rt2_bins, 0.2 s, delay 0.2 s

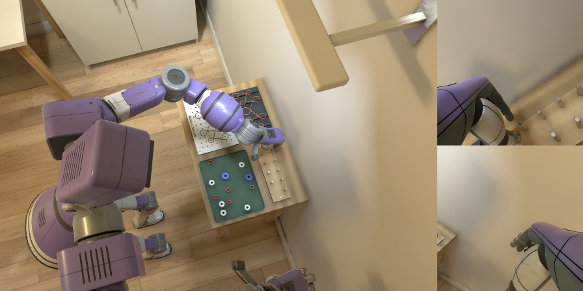R 473 -339 402, 0 0 -100, 100 0 0, 96, tips 15 -12 123, 21 106 124, 4 106 125, -13 107 122. L 643 95 64, 0 0 -100, -100 -1 0, 9, tips 15 -30 125, 15 -64 126, 6 -43 74, -10 -40 66. Base. Camera 333 -258 1298, 9 32 -94, 96 -27 0

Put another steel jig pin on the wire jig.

0 128 128 128 128 128 128 0 128 128 128 128 128 128 128 128 128 128 128 128 129 127 126 128 128 128 232 128 128 128 128 128 128 128 128 128 128 128 128 128 128 128
